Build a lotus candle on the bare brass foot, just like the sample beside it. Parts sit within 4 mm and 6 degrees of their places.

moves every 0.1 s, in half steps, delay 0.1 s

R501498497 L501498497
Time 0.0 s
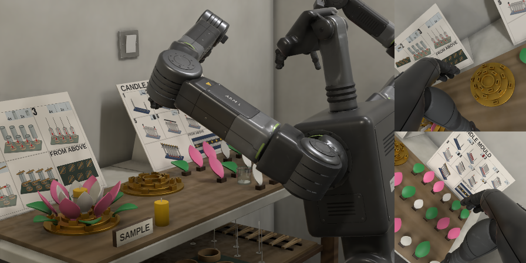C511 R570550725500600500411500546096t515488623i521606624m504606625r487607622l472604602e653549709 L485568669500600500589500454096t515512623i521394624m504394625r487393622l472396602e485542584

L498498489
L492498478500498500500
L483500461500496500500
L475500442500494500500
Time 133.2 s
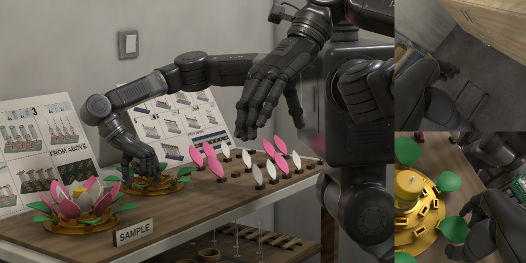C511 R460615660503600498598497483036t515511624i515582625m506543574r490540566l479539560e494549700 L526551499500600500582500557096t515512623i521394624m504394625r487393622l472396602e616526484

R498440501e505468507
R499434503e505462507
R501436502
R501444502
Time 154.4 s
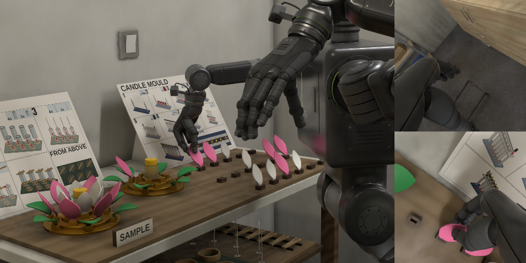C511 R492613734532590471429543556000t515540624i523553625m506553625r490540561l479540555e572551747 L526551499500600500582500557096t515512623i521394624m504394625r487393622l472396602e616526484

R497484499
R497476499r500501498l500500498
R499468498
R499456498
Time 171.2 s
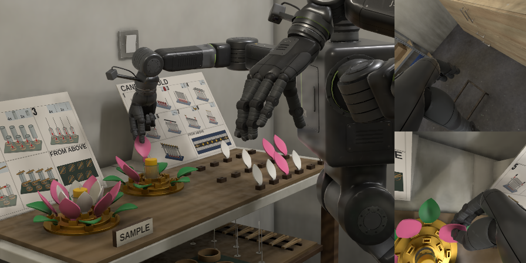C511 R456599705512592463464538585000t515539624i523553626m506552625r490542556l478542551e530541737 L526551499500600500582500557096t515512623i521394624m504394625r487393622l472396602e616526484

R500526500
R497512499
hold
hold
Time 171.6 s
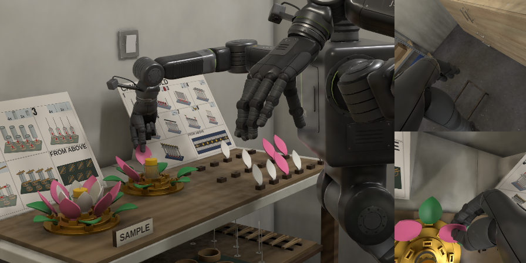C511 R456604706512592463464538585000t515539624i523553626m506552625r490542556l478542551e530543737 L526551499500600500582500557096t515512623i521394624m504394625r487393622l472396602e616526484

hold
R498504501
R498508501501498502500
R498510501
R498506501
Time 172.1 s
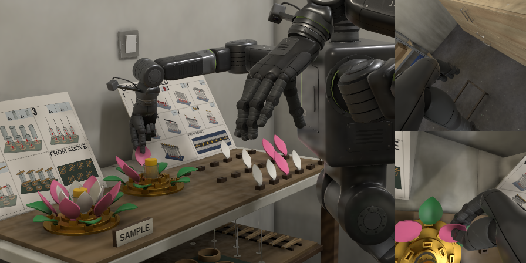C511 R456605706512592464463538585000t515539624i523553626m506552625r490542556l478542551e530543737 L526551499500600500582500557096t515512623i521394624m504394625r487393622l472396602e616526484

R499504498
R501504497
R501506497
R498506501
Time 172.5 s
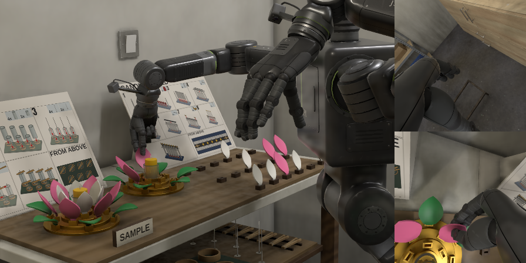C511 R456606706511593464463538585000t515539624i523553626m506552625r490542556l478542551e530544737 L526551499500600500582500557096t515512623i521394624m504394625r487393622l472396602e616526484

R498504501
Rt500511496i499493497r500501500
hold
hold
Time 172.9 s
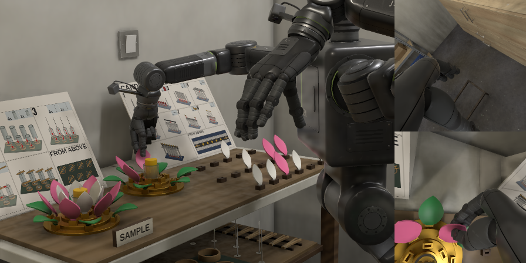C511 R456607706511593464463538585000t515539624i524553626m506552625r490542556l478542551e530544737 L526551499500600500582500557096t515512623i521394624m504394625r487393622l472396602e616526484

R497502499
R497504499502502499500
R499508498
R499508498501502497500t500508497i498496498m500496498
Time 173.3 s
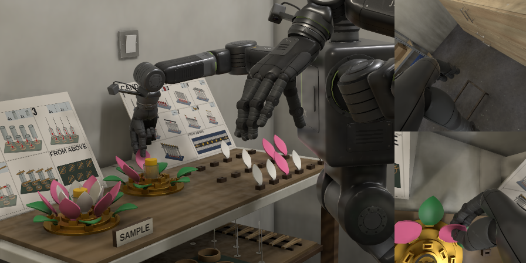C511 R456608706511593464463537585000t515539624i524552625m506553625r490543556l478542551e530544737 L526551499500600500582500557096t515512623i521394624m504394625r487393622l472396602e616526484

Rt500503499i499499499m500499499
Rt500499500i500501500m500501500
Rt500499500i501501500m500501500
Rt500498500i501501500m500502500
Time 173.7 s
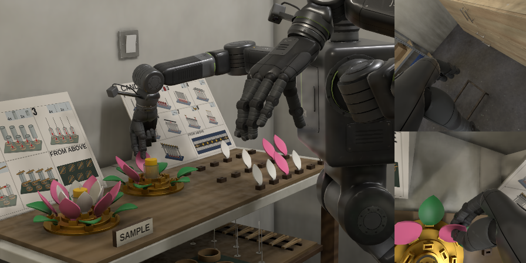C511 R456609705512593464465538586000t515538624i524553625m506553625r490543556l478542551e529544737 L526551499500600500582500557096t515512623i521394624m504394625r487393622l472396602e616526484

Rt500498500i500502500m500503500
Rt500495500i500507500m500507500r500499501l500499501
Rr500499504l500500503
Ri500505500l500499504
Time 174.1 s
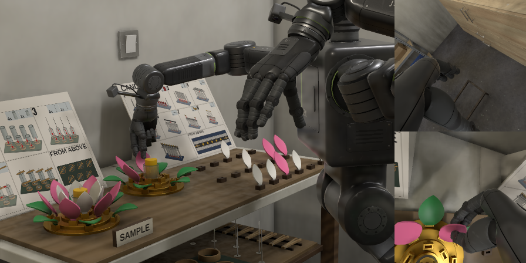C511 R456609706512593464465538586007t515535624i524556625m506557625r490542556l478542551e529544737 L526551499500600500582500557096t515512623i521394624m504394625r487393622l472396602e616526484

Ri499502500m500502500r500499507l501497504
Rl501497504
R498498501r500499505l501499503
R497494502r500500502l500500503
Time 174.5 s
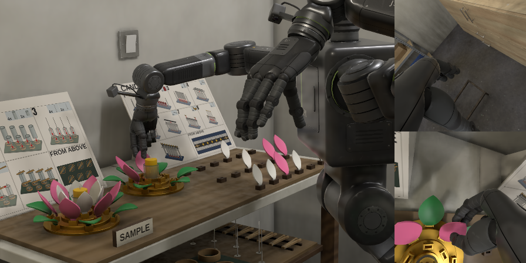C511 R456609706512593464465538586014t515532624i524561625m506562625r490541564l478539557e529544737 L526551499500600500582500557096t515512623i521394624m504394625r487393622l472396602e616526484

R496486505
R496478508
R495468511
R494462512
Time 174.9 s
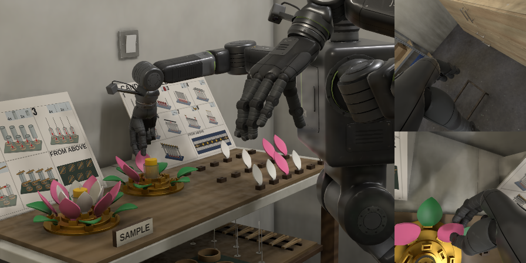C511 R456606707512593464465538586014t515532624i523561625m506562625r490540566l478539559e530544737 L526551499500600500582500557096t515512623i521394624m504394625r487393622l472396602e616526484

R494456512l501500500e504484502
R494454512e501484502
R494456509e503488498
R496462505e499492498
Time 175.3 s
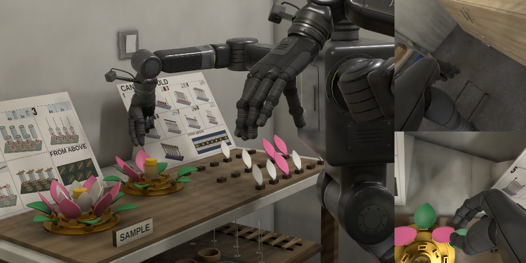C511 R455598709512593464465538586014t515532624i523561625m506562625r490540566l479539559e531541737 L526551499500600500582500557096t515512623i521394624m504394625r487393622l472396602e616526484

R498476501e499492498
hold
hold
hold
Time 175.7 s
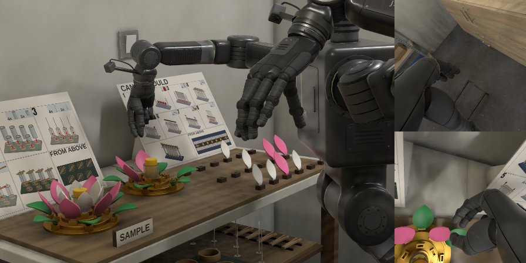C511 R455593710512593464465538586014t515532624i523561625m506562625r490540566l479539559e531540737 L526551499500600500582500557096t515512623i521394624m504394625r487393622l472396602e616526484

hold
B500500499
B501504492
B502512478
B504520461
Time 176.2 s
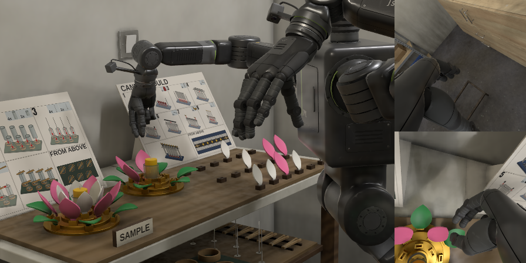C511 R456593711512593464466538586014t515532624i523561625m506562625r490540566l479539559e531540737 L524551500500600500583500556096t515512623i521394624m504394625r487393622l472396602e615526483

B506527448
B507533438
B508536431
B509537429
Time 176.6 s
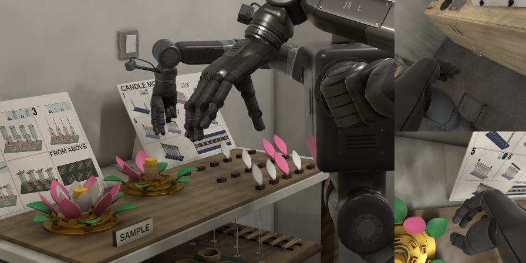C511 R472593717506593463480538591014t515532624i523561625m506562625r490540566l479539559e548539731 L505551496500600500591500541096t515512623i521394624m504394625r487393622l472396602e595526468

B508535432
B507532438
B506527448
B505520460
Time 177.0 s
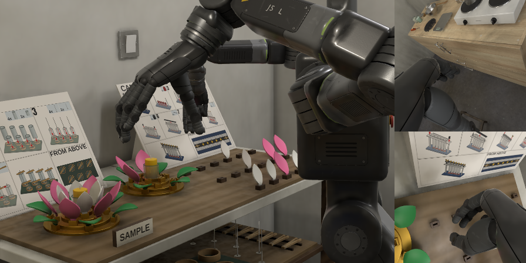C511 R492592720498593462498538593014t515532624i523561625m506562625r490540566l479539559e571540719 L481551498500600500597500523096t515512623i521394624m504394625r487393622l472396602e563526452

B503512475
hold
hold
hold
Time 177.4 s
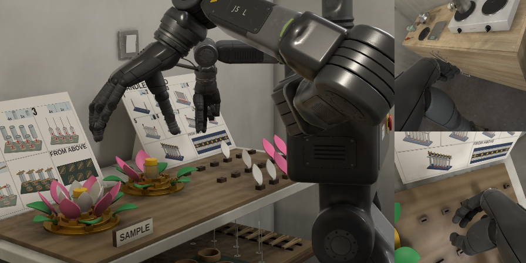C511 R499593721496593463504538593014t515532624i523561625m506562625r490540566l479539559e579540714 L474551499500600500599500517096t515512623i521394624m504394625r487393622l472396602e549526448

hold
hold
hold
hold
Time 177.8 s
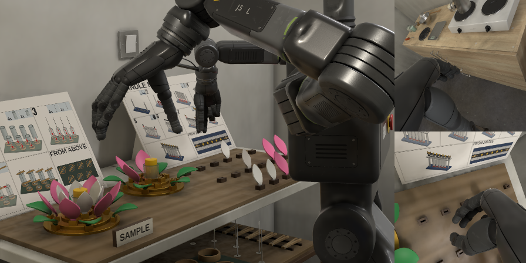C511 R499593721496593462504538593014t515532624i523561625m506562625r490540566l479539559e579540714 L474551500500600500599500517096t515512623i521394624m504394625r487393622l472396602e550526448

hold
hold
R506502505500492500500
R516504509499484498500
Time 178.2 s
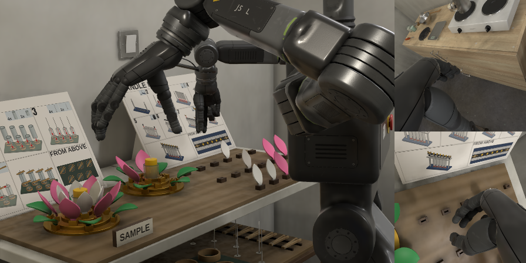C511 R499593721496593462504538593014t515532624i523561625m506562625r490540566l479539559e579540714 L474551500500600500599500517096t515512623i521394624m504394625r487393622l472396602e550526448

R532506512497472499500
R548508513496460498500
R567512509496450498500
R580514503496444498500
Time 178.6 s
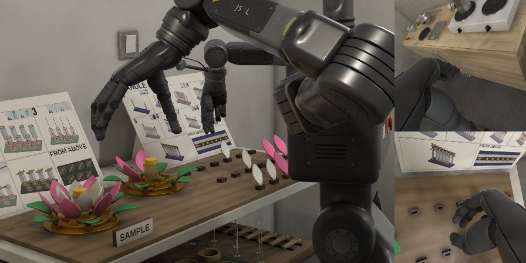C511 R507594723506592461483539590014t515532624i523561625m506562625r490540566l479539559e586541714 L474551500500600500599500517096t515512623i521394624m504394625r487393622l472396602e550526448

R586512491496446498500
R590510479495448496500
R589510468495452496500
R585510461498458497500
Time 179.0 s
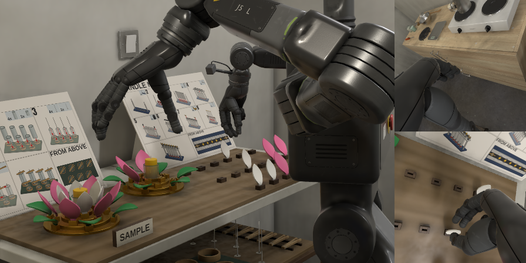C511 R526597721522591464451542576014t515532624i523561625m506562625r490540566l479539559e604546711 L475551500500600500599500517096t515512623i521394624m504394625r487393622l472396602e550526448

R580512457498464497500
R574512459498468497500e570524464
R560516464498476497500
R544520472499484498500
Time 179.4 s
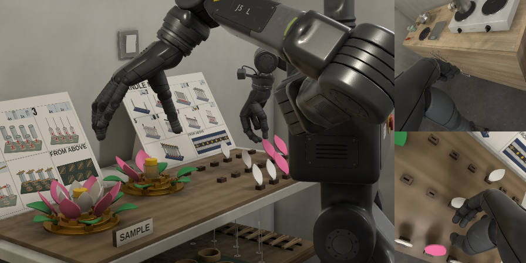C511 R543599713532590470434544561014t515532624i523561625m506562625r490540566l479539559e620550705 L474551500500600500599500517096t515512623i521394624m504394625r487393622l472396602e549526448

R528522481499490498500
R516520489
R505512494
R501504497
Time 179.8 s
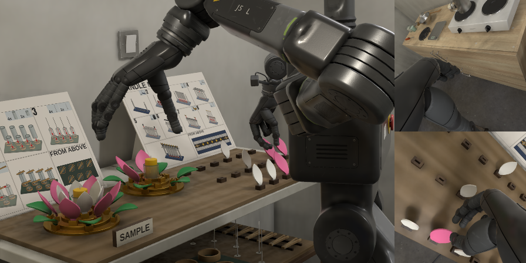C511 R549604709534590472431544557014t515532624i523561625m506562625r490540566l479539559e627552701 L474551500500600500599500517096t515512623i521394624m504394625r487393622l472396602e549526448

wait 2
R500502500
R501508497
R505516494500498500500
R506522491501498502500
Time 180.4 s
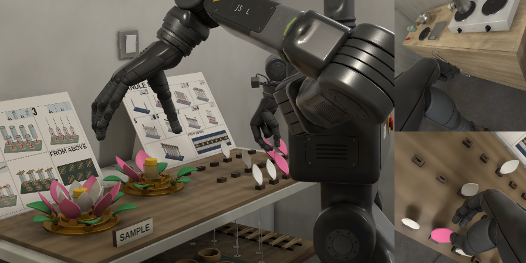C511 R550605709534589472431545557014t515532624i523561625m506562625r490540566l479539559e628552701 L474551500500600500599500517096t515512623i521394624m504394625r487393622l472396602e549526448

R509526492
R509528492
R507526493
R505520494e513506491
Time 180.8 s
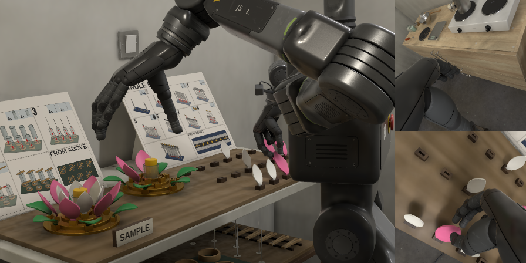C511 R552610707534590472430544557014t515532624i523561625m506562625r490540566l479539559e630552699 L474551500500600500599500517096t515512623i521394624m504394625r487393622l472396602e549526448

R502510496e508508494
hold
hold
Rt500502500i500498500m500497500
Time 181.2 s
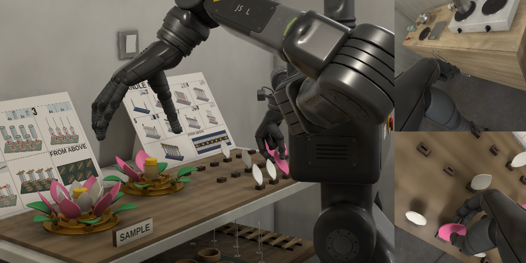C511 R553613706534590472430544557014t515532624i523561625m506562625r490540566l479539559e631553698 L474551500500600500599500517096t515512623i521394624m504394625r487393622l472396602e549526448

Rt500504500i500496500m500495500
Rt500504500i500496500m500495500
Rt500504500i500496500m500495500
Rt500504500i500496500m500495500
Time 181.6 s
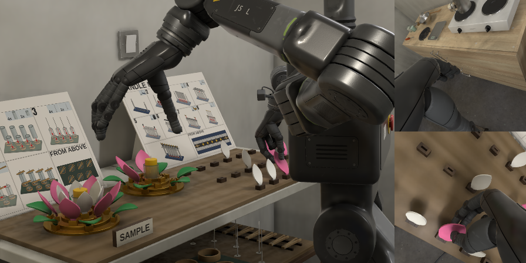C511 R553613706534590472430544557006t515536624i524557625m506557625r490540566l479539559e631553698 L474551500500600500599500517096t515512623i521394624m504394625r487393622l472396602e549526448

Rt500504500i500496500m500495500
Rt500504500i500495500m500496500
Rt500502499i500499500m500499499
Rt501506498i499499499m500497498r500500499l500500499
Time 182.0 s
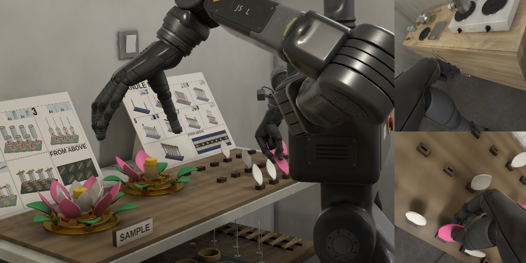C511 R553613706534590472430544557000t515538625i524553626m506553626r490540566l479539559e631553698 L474551500500600500599500517096t515512623i521394624m504394625r487393622l472396602e549526448

Rt501511496i499497498m499495497r500500497l500500497
Rt501511496i499496498l501500497
R498496501t501511496i499495498m499494497r500500497
R498492501m500494497r500500497l501501497
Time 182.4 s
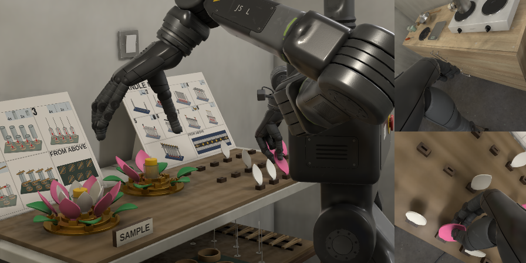C511 R553613706534590472430544557000t515540624i524554625m506553625r490540563l479539557e631553698 L474551500500600500599500517096t515512623i521394624m504394625r487393622l472396602e549526448

R497486499
R497478499r500500497l500500498
R497466499r500501497l500500498
R497454499
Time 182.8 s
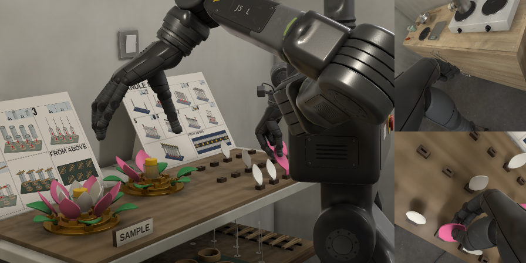C511 R553609706534590472430544557000t515540624i523554625m506553625r490540560l479539554e631553698 L474551500500600500599500517096t515512623i521394624m504394625r487393622l472396602e549526448

R498442501
R498436501r500501498l500501499
R497440499
R497450499e493504505
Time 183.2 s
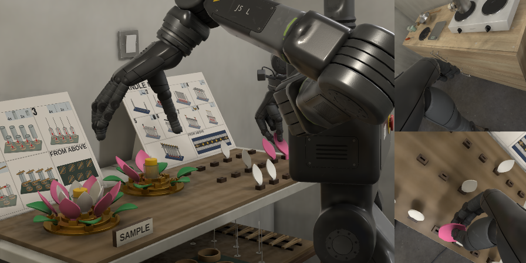C511 R553598706534590472430543557000t515540624i523554625m506553625r490542557l479540552e631552698 L474551500500600500599500517096t515512623i521394624m504394625r487393622l472396602e549526448

R497472499r499501499l500501499e497510502
R498488501e498504501
R498498501
hold
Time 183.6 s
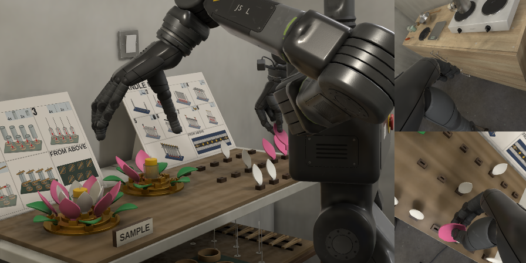C511 R553593706534590472430544557000t515540624i523554625m506553625r490543556l478541551e630553699 L474551500500600500599500517096t515512623i521394624m504394625r487393622l472396602e549526448

hold
R497492499
R493484500500498500500
R481478496500490500500
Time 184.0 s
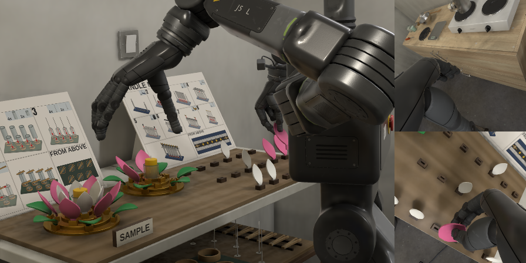C511 R553592706534590472430544557000t515540624i523554625m506553625r490543556l478541551e630553699 L474551500500600500599500517096t515512623i521394624m504394625r487393622l472396602e549526448

R465476492500478500500
R443476488500464500500
R427482485500452500500
R410490479499440503500
